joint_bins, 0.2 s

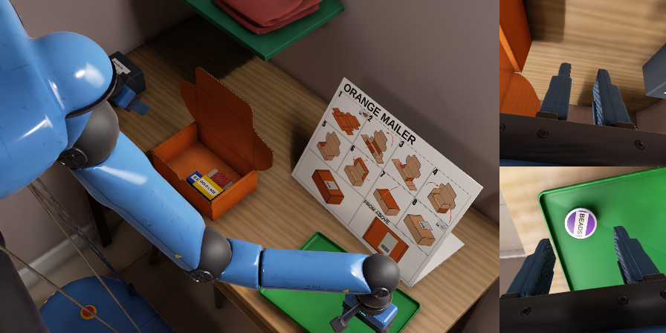R joints 49 22 72 0 -94 -54, 402 -581 85, 0 0 -100, -9 100 0, 67. L joints -1 -20 122 -1 -72 2, 421 213 131, 50 1 -87, -2 100 0, 28. Torso joints 734. Base. Camera -181 -870 1381, 42 46 -78, 74 -68 0

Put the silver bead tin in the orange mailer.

128 131 105 128 149 128 181 128 128 128 128 128 128 75 128 128 128 128
